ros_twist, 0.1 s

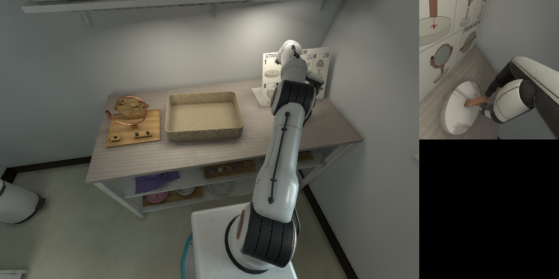R 657 -478 893, -34 -6 -94, 6 -100 5, 8, tips 22 46 176, 22 86 178, 9 64 89, -14 61 80, -31 59 72. Base. Camera 16 142 1526, 59 -10 -80, -16 -99 0

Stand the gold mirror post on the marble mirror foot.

twist: {linear: {x: 0.020, y: 0.086, z: 0.110}, angular: {x: 0.00, y: 0.00, z: 0.00}}
gripper: {position: 0.015}
thumb: {thumb_x: 0.000, thumb_y: -0.039, thumb_z: 0.000}
index: {index_x: -0.005, index_y: 0.043, index_z: 0.000}
middle: {middle_x: 0.001, middle_y: 0.000, middle_z: 0.030}
ring: {ring_x: 0.003, ring_y: -0.010, ring_z: 0.018}
little: {little_x: -0.005, little_y: 0.002, little_z: 0.015}
cmd_vel: {linear: {x: 0.000, y: 0.000}, angular: {z: 0.00}}
